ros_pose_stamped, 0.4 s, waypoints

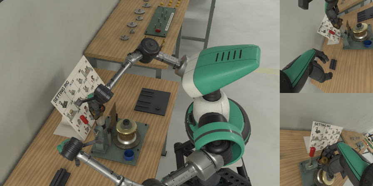R 552 -60 310, 1 0 -100, 46 -89 0, 28, tips 14 26 124, 24 68 126, 6 68 125, -10 40 62, -22 40 55. L 601 204 311, 0 0 -100, -43 90 0, 40, tips 15 -20 125, 24 -74 126, 7 -75 125, -10 -40 66, -21 -39 60. Base. Camera 350 922 1321, 0 -74 -67, -100 0 1
right_pose: {position: {x: 0.5517, y: -0.0604, z: 0.3099}, orientation: {x: 0.972, y: 0.235, z: 0.003, w: 0.000}}
right_gripper: {position: 0.0277}
right_thumb: {thumb_x: 0.0144, thumb_y: 0.0256, thumb_z: 0.1242}
right_index: {index_x: 0.0242, index_y: 0.0682, index_z: 0.1258}
right_middle: {middle_x: 0.0060, middle_y: 0.0684, middle_z: 0.1254}
right_ring: {ring_x: -0.0100, ring_y: 0.0403, ring_z: 0.0617}
right_little: {little_x: -0.0215, little_y: 0.0396, little_z: 0.0551}
left_pose: {position: {x: 0.6007, y: 0.2035, z: 0.3114}, orientation: {x: -0.219, y: 0.976, z: 0.000, w: 0.001}}
left_gripper: {position: 0.0398}
left_thumb: {thumb_x: 0.0151, thumb_y: -0.0197, thumb_z: 0.1248}
left_index: {index_x: 0.0237, index_y: -0.0745, index_z: 0.1256}
left_middle: {middle_x: 0.0066, middle_y: -0.0745, middle_z: 0.1254}
left_ring: {ring_x: -0.0097, ring_y: -0.0402, ring_z: 0.0658}
left_little: {little_x: -0.0212, little_y: -0.0386, little_z: 0.0595}
base: {forward: 0.0000, left: 0.0000, turn_left: 0.000}

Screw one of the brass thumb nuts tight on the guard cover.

right_pose: {position: {x: 0.5509, y: -0.0617, z: 0.3084}, orientation: {x: 0.785, y: 0.620, z: 0.001, w: 0.000}}
right_gripper: {position: 0.0275}
right_thumb: {thumb_x: 0.0142, thumb_y: 0.0256, thumb_z: 0.1242}
right_index: {index_x: 0.0242, index_y: 0.0683, index_z: 0.1258}
right_middle: {middle_x: 0.0058, middle_y: 0.0677, middle_z: 0.1253}
right_ring: {ring_x: -0.0100, ring_y: 0.0404, ring_z: 0.0644}
right_little: {little_x: -0.0215, little_y: 0.0397, little_z: 0.0577}
left_pose: {position: {x: 0.6004, y: 0.2028, z: 0.3117}, orientation: {x: -0.219, y: 0.976, z: 0.000, w: 0.001}}
left_thumb: {thumb_x: 0.0152, thumb_y: -0.0198, thumb_z: 0.1248}
left_middle: {middle_x: 0.0066, middle_y: -0.0750, middle_z: 0.1256}
left_ring: {ring_x: -0.0098, ring_y: -0.0403, ring_z: 0.0659}
left_little: {little_x: -0.0210, little_y: -0.0386, little_z: 0.0595}
base: {forward: 0.0001, left: 0.0000, turn_left: 0.000}
